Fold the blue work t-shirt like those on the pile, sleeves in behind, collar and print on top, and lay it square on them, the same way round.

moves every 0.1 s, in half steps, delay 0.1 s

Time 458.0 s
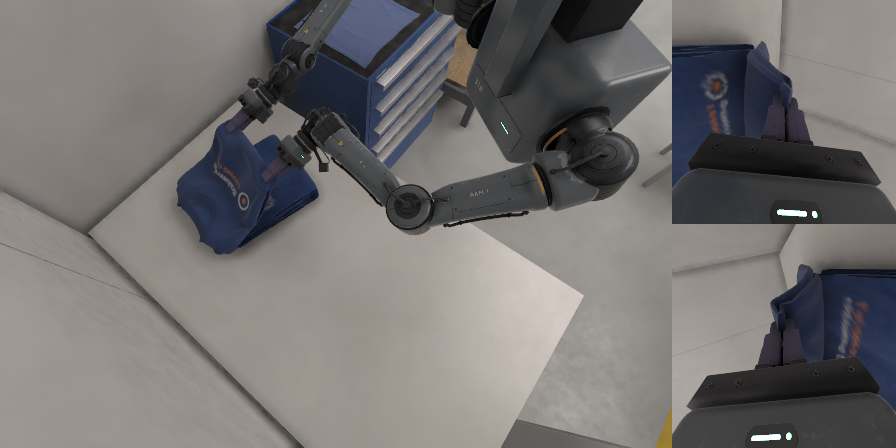C566 R411709416424536445529593521007e507652507 L441709374425536445471407479008e532674333

R524530516 L524530516
R525530517501500498500 L524530516501500498500
R525532517 L524530516502500496500
R524532516501500498500e508504508 L524532516
R522532516502500496500 L524532516
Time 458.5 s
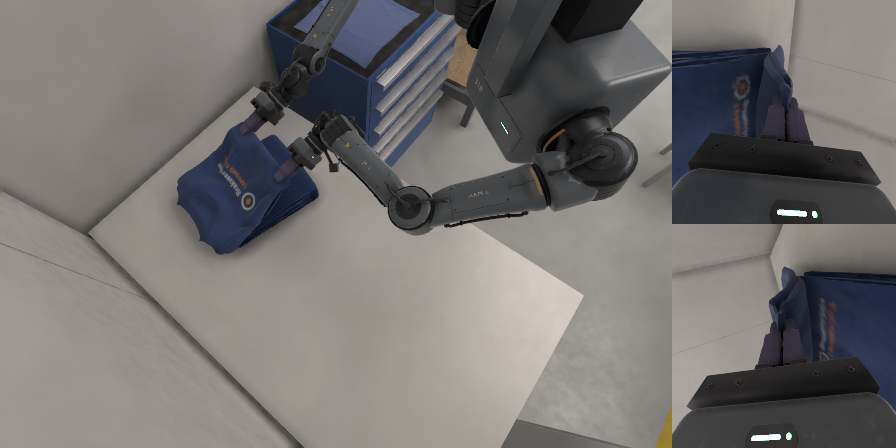C566 R417718420425537446530593521007e511655511 L448717379425538445469408478008e534679335

R521530517 L524530516501500498500
R523534518501500498500 L524532516502500496500
R524530516501500498500 L523532518
R522532516502500496500 L521532517503500499500
R522532516 L522532516503500497500
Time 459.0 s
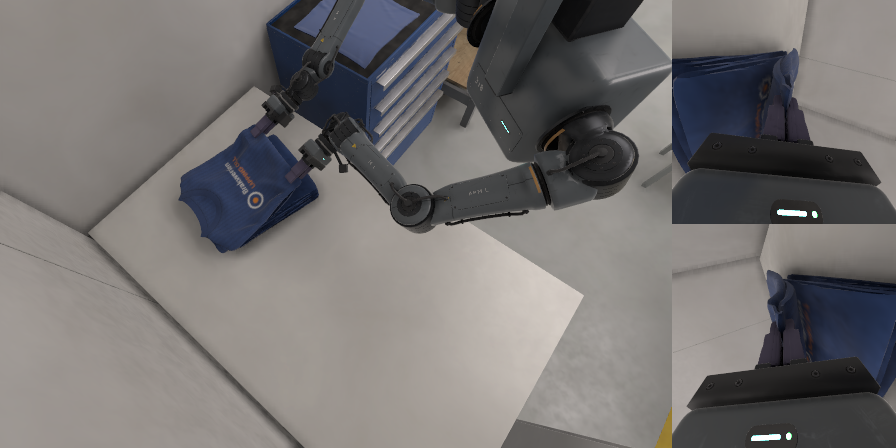C566 R424727425426539446532592523007e513657513 L454726384426540446468408477008e535683338

R522532516501500498500 L522532516
R524534516 L522532516
R520532515503500499500 L522532516501500498500
R518530514 L520530515
R515524511501500498500 L515526511501500498500
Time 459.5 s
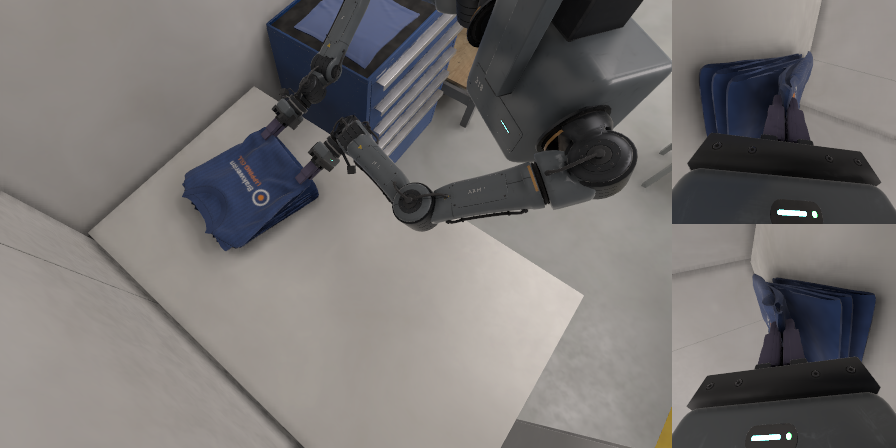C566 R429735429426541447533591524007e515660515 L460735388427541446466409476008e538686341

R515522511 L513522510
R512518507501500498500 L511518509
R508516506 L510514506501500498500
R505510504e498496499 L505510504
R504506502 L503506503
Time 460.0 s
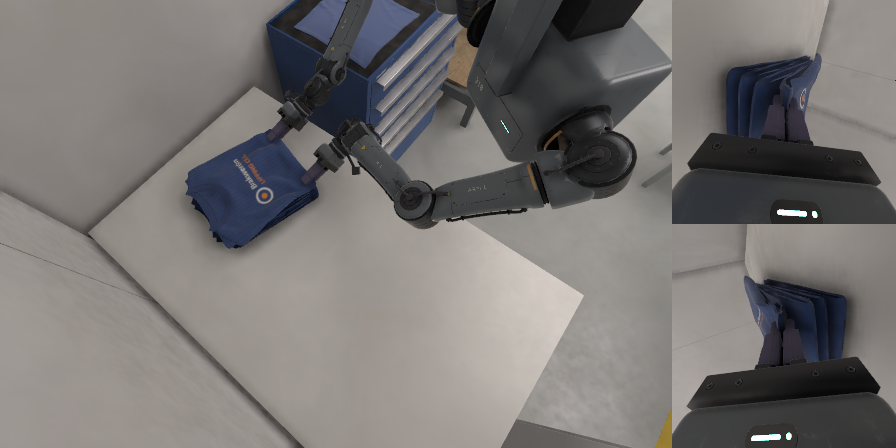C566 R432740431426542447534591525007e517662516 L463740390427542446466409475008e539688343

hold
hold
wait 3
R503500503
R504500506 L502502501502502501500
R506502507 L506502502
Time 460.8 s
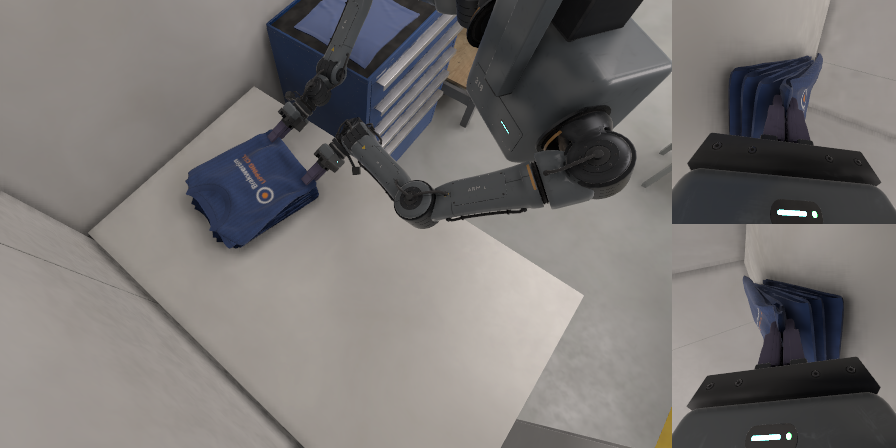C566 R433741431426542447534591525007e516662516 L463741390427542446466409475008e539689344

R507502505500498500500 L506502502500500500500
L505502504
R503502503 L505502504499500502500
R503502503498500499500
L502500501
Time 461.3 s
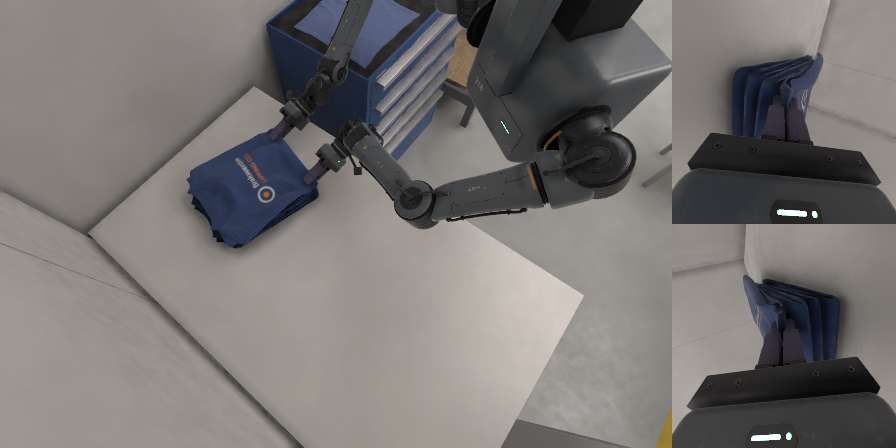C566 R434741432427542446533591525007e517662516 L464741391426541447467409475008e539689344

R502500501500500500500
hold
hold
R502500501500500500513 L500500500498500499513
hold
hold
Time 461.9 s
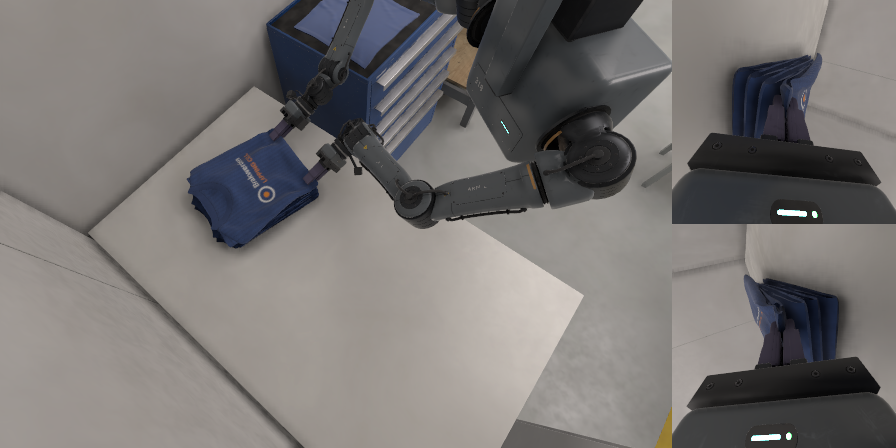C566 R434741433427541446533591524007e517662517 L464741391426540446467409476008e539689344

hold
R500506500
hold
hold
hold
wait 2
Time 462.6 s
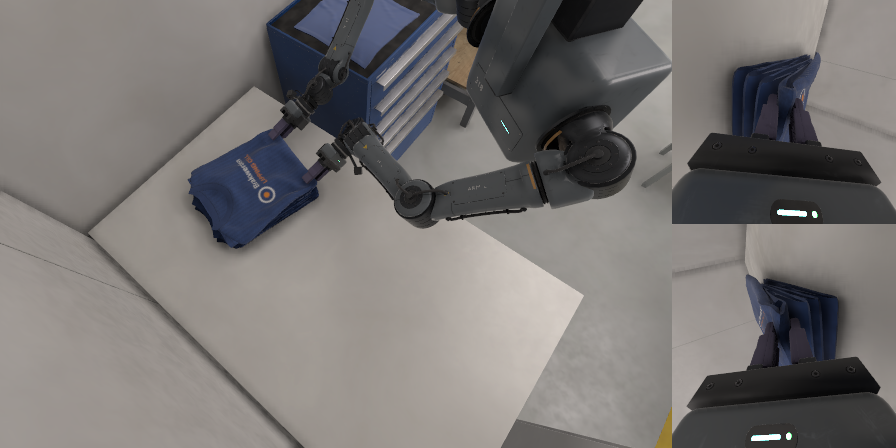C566 R434741433427541446533591524020e517662517 L464741391426541446467409476021e539689344

R500500500 L502500501
R506498502 L506498502
R510496506 L512496507
R517494511 L519492512
R522490516 L522490516
R526488520 L524486516
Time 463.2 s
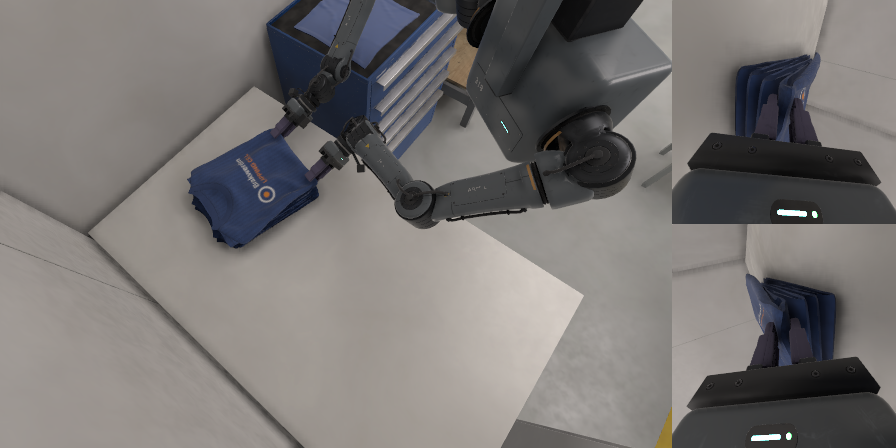C566 R436739434427541445533591524020e519661518 L467739392426541446467409476021e540690344

R531490528 L529488523
R537496535 L534490527
R510504508500500500500 L501508503 B500500500
hold
hold
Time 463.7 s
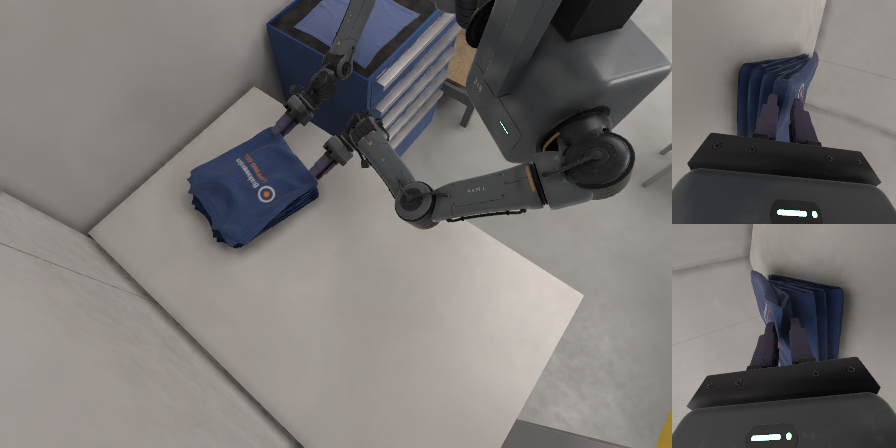C566 R437736434426539445531592523020e521660520 L468738393426540446467409476021e540691344

hold
hold
R504500502500500500500
R502494496
R499492493
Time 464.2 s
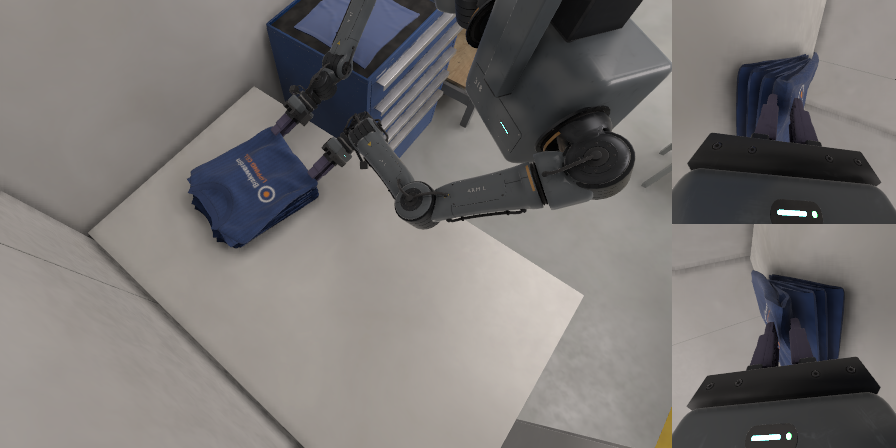C566 R437736434426539445531592523020e521660520 L469738394426541446467409476021e540690344

R493490491
hold
hold
hold
hold
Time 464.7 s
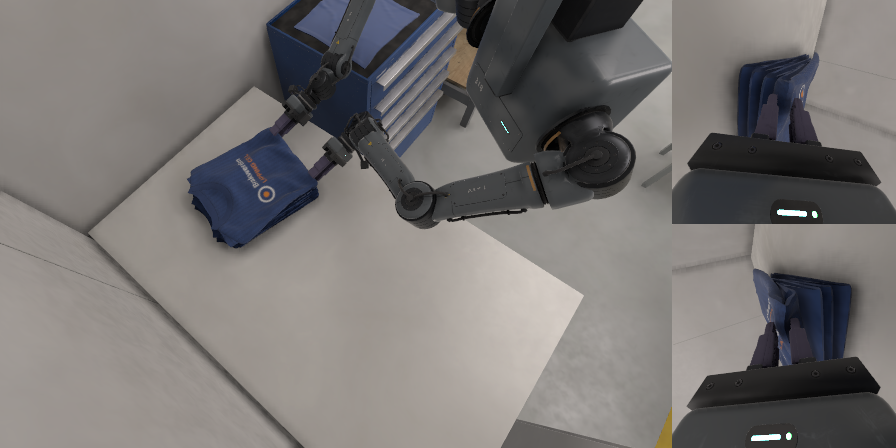C566 R436734432426539445531592523020e520659520 L469738394426541446467409476021e540690344

hold
R500502500501500498500 L500500500
R502504501504500495500 L502500501
R503506503508500490500 L504500502501500498500
R503508503511502485500 L504498502
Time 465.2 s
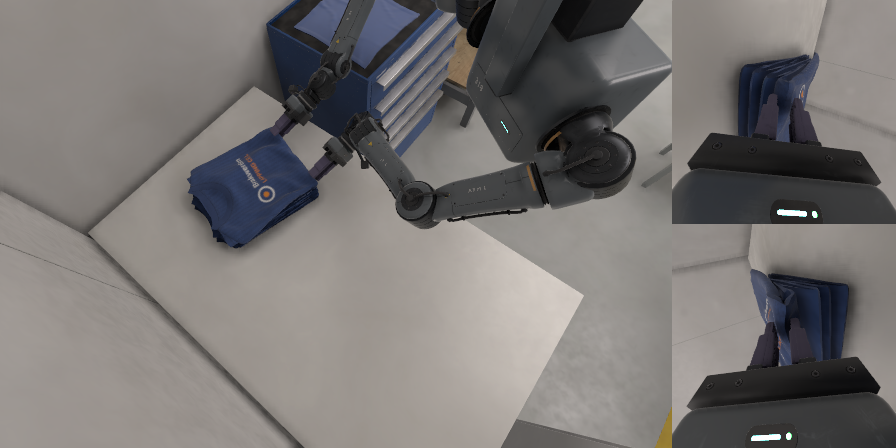C566 R437735432427541445533591524020e520659520 L469738394426541446467409476021e540690344

R505510504515502480500 L503498503503500497500
R508510506516502478500 L505498504503500497500
R512508507514500482500 L505498504502500496500
R513506510511500485500 L507496505502500496500
R512504512509500489500 L507496505503500497500
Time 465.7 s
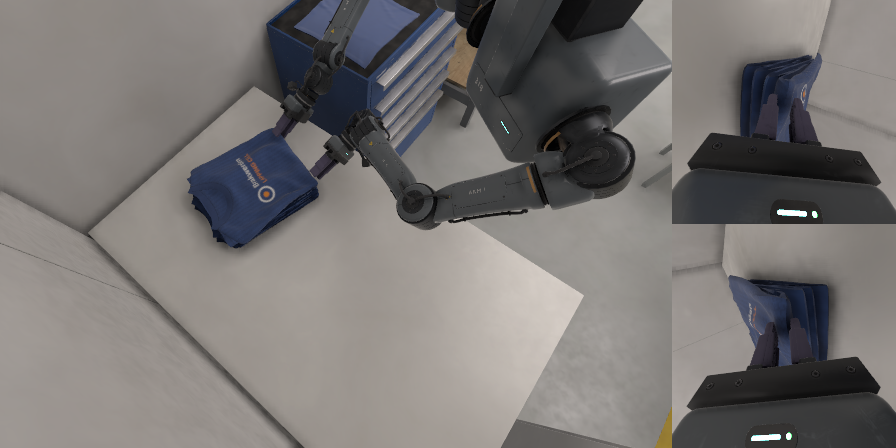C566 R439737434435560453548580535020e520655520 L471737395428544447464410474021e541692344

R512504512509500489500 L505496504503500497500
R513502510507500488500 L505496504502500494500
R513500510506500490500 L505496504502500494500
R511496511505500493500 L505496504503500497500
R511494509505500493500 L507496505503500497500
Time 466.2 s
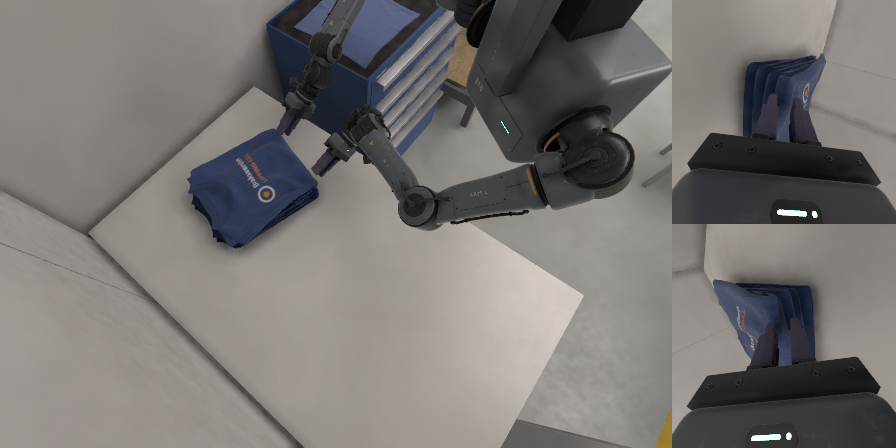C566 R443738437442569457556572541020e520652521 L472736396429549449461413472021e542693343

R510490506505500493500 L506496502504500495500
R508488506504500495500 L504496502
R508488506504500495500 L503496503502500496500
R507490505 L505496504502500496500
R503492503502500496500
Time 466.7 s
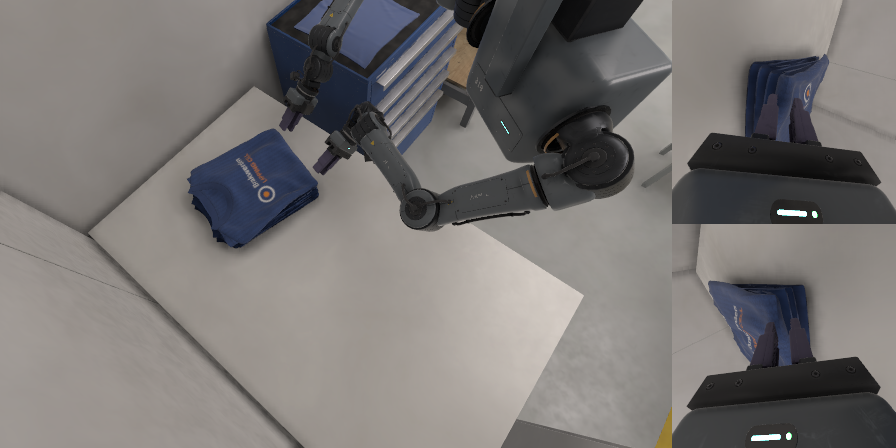C566 R445735439445573460559568543020e522650523 L473735397431552450457415469021e543695343

R502496501
hold
hold
hold
R500498500 L500496500
R500490500e498486499 L500490500e502492501
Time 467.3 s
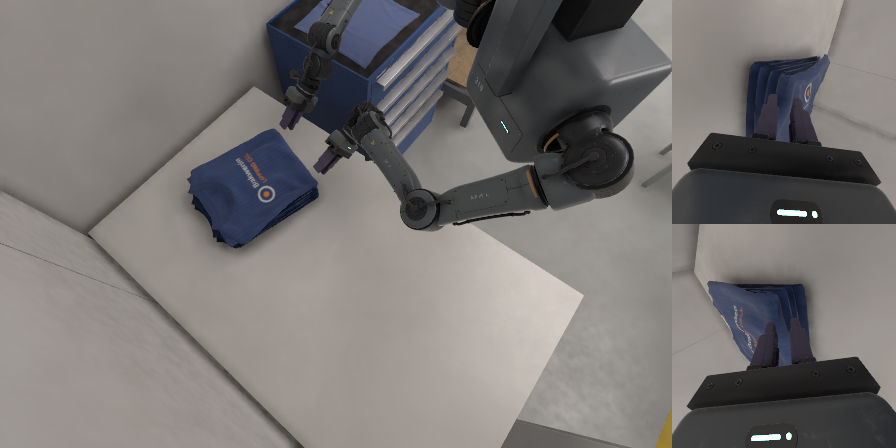C566 R445734439446574461560567544020e522649523 L474735397431553450457415469021e543695343

R500480500e498476499 L500482500e502482501
R500472500e498470499 L499472502e500470500
R500466500e500464500 L500464500e500464500
R500456500e502460501 L500456500e500460500
R500448500e503456503 L500448500e501460498
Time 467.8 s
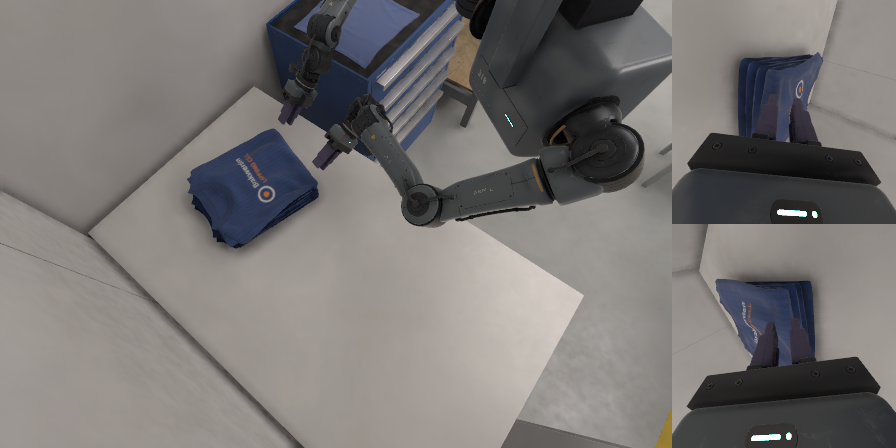C566 R445727439446574460560567544020e522643523 L474727397431553450457415469021e543689343

R500454500e502458501 L500452500e501462498
R500462500e500462500 L500464500e500462500
R500464500e500464500 L500466500e500462500
R500464500e500462500 L500464500e500462500
R500462500e500462500 L500460500e502462501
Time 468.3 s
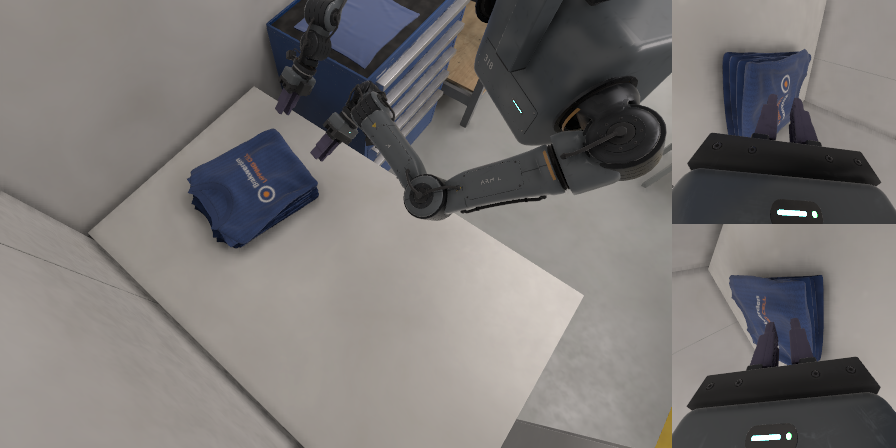C566 R446715439446574460560567544020e522632523 L474716397431553450457415469021e543679343

R500462500e500462500 L500462500e502462501
R500464500e500462500 L500464500e500462500
R500460500e500462500 L500460500e500462500
R500460500e500460500 L500460500e500460500
R500462500e498460499 L500462500e500460500
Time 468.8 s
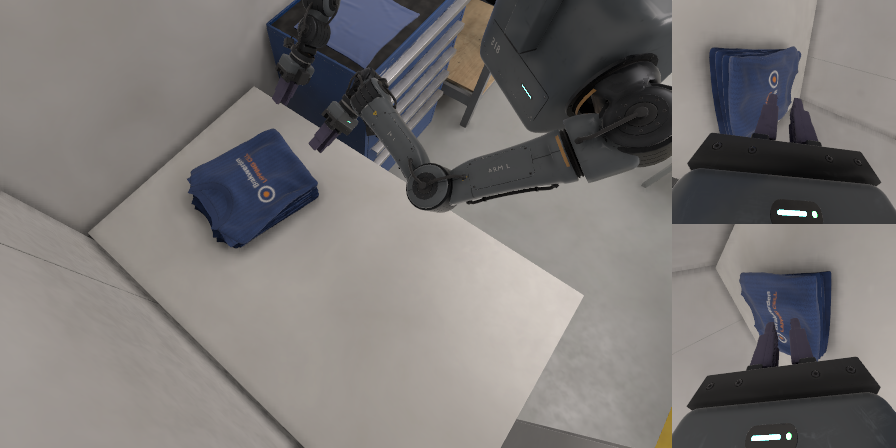C566 R446704439446574460560567544020e522621523 L474705397431553450457415469021e543668343

R500462500e500460500 L500460500e500460500
R500460500e500460500 L500462500e500460500
R500460500e500460500 L500462500e500460500
R500460500e500460500 L500460500e500460500
R500460500e500460500 L500458500e500460500
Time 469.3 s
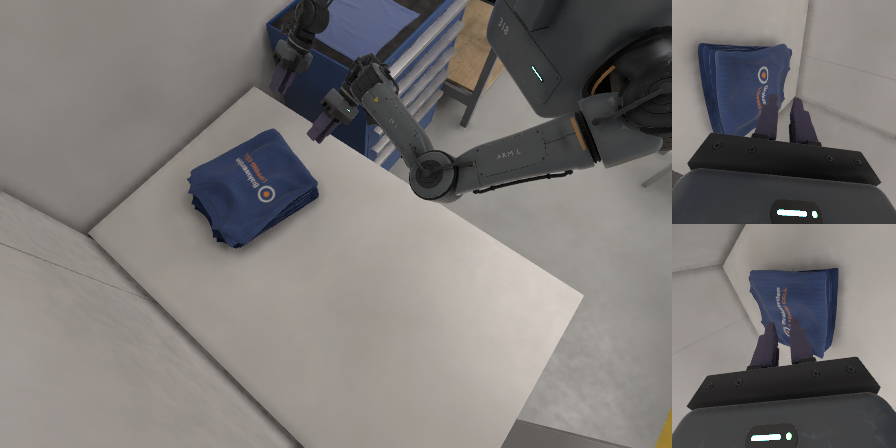C566 R446693439446574460560567544020e522610523 L474694397431553450457415469021e543657343

R500462500e500462500 L500460500e500460500
R500460500e500460500 L500462500e500460500
R500460500e500460500 L500462500e500460500
R500462500e500460500 L500460500e500460500
R500460500e500460500 L500460500e500460500
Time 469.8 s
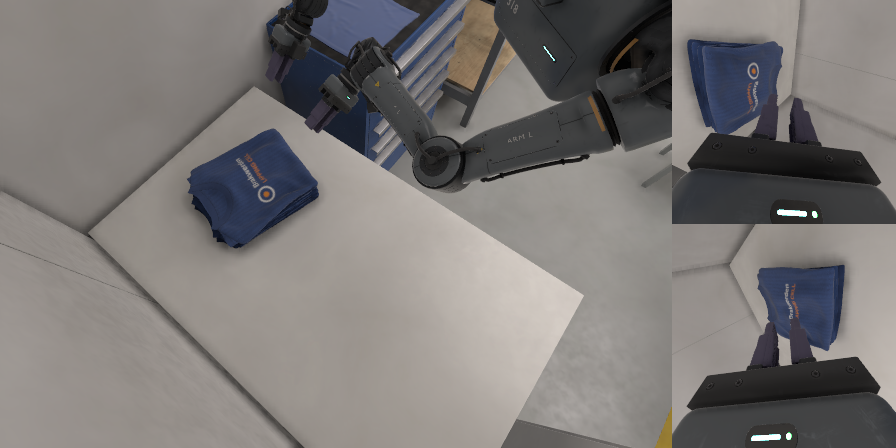C566 R446683439446574460560567544020e522599523 L474684397431553450457415469021e543646343

R500462500e498460499 L500464500e500460500
R498470499e497464497 L500470500e500460500
R500480500e497472497 L500480500e502468501
R500490500 L500490500e502484501
hold
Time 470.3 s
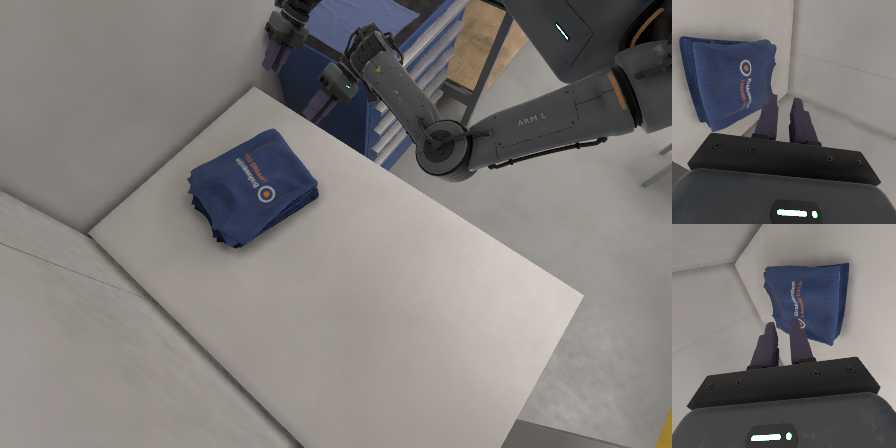C566 R445674439446574460560567544020e522589523 L474675397431553450457415469021e543636343

hold
hold
hold
R500498500500500500540 L500498500500500500540
R500496500500500500540 L500496500500500500540
R500490500500500500540 L500490500500500500540
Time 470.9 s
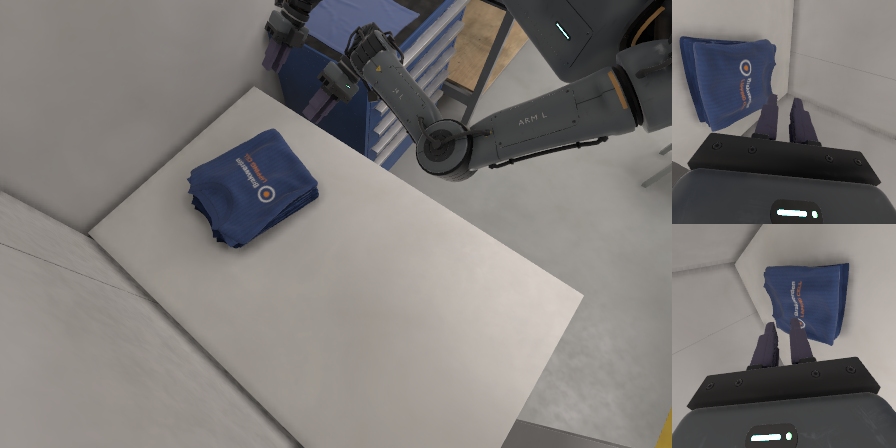C566 R445674439446574460560567544020e522589523 L474675397431553450457415469021e543635343

R500484500500500500540 L500484500500500500540
R500478500500500500540 L500478500500500500540
R500474500500500500540 L500476500500500500540
R500474500500500500534 L500476500
R500478500 L501476498
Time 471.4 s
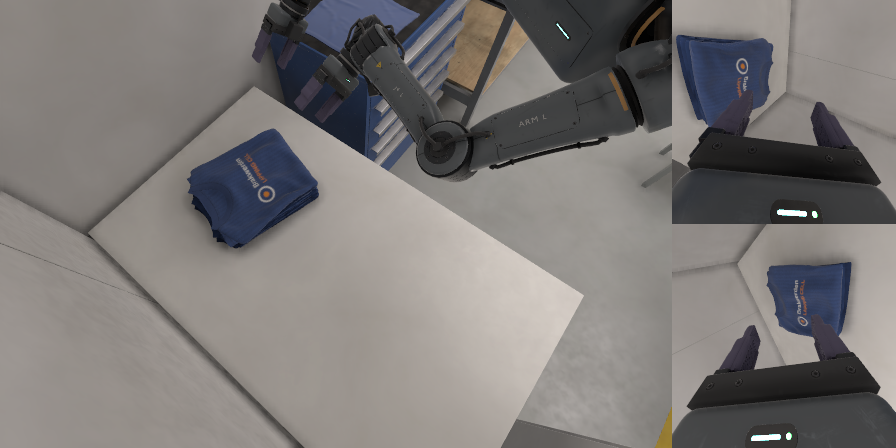C566 R446669439446574460560567544080e523587524 L474670397431553450457415469090e543635343

R500478500 L501476498
R500482500 L498482499
R498488499 L498488499
R501494498
L500498500
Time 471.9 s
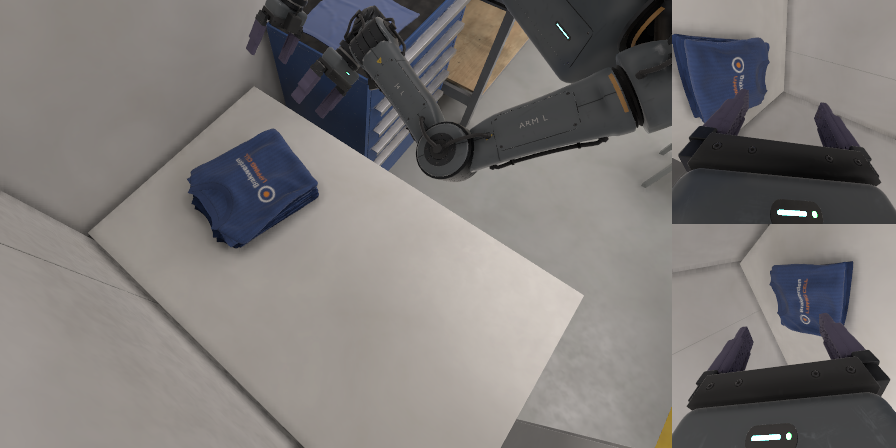C566 R445664439446574461560567544094e524586525 L474665397431553450457415469094e543635342

R500500500
hold
hold
hold
hold
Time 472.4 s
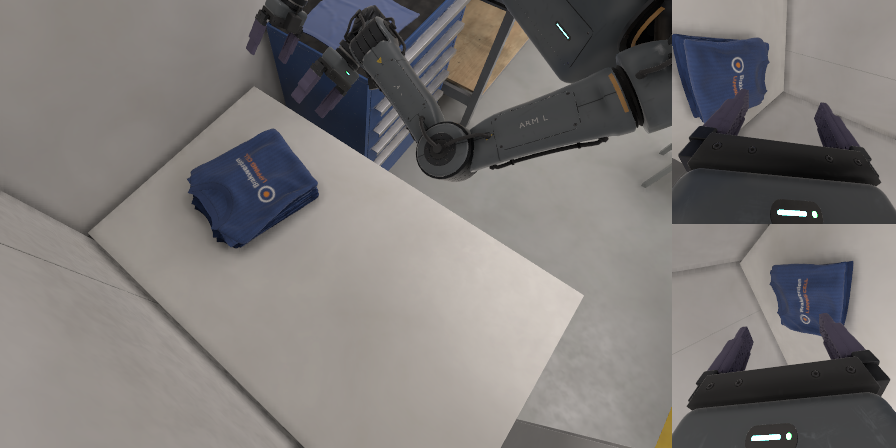C566 R445664439446574461560567544094e524586525 L474665397431553450457415469094e543635342

hold
hold
hold
hold
hold
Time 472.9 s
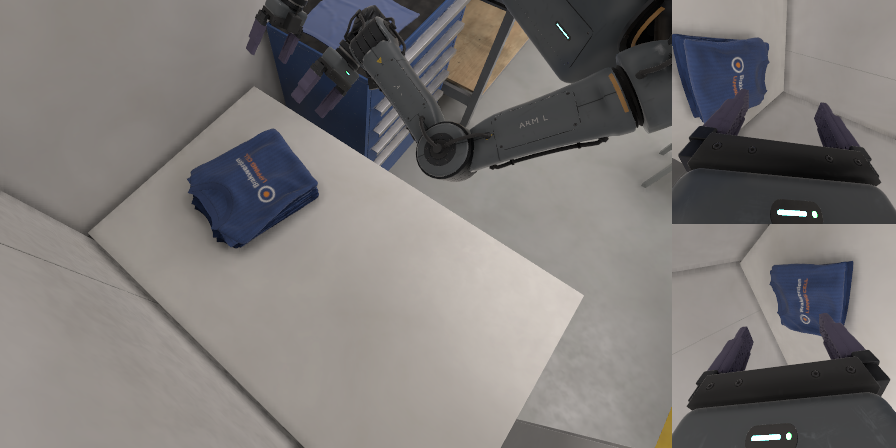C566 R446664439446574461560567544094e524586525 L474665397431553450457415469094e543635342

done
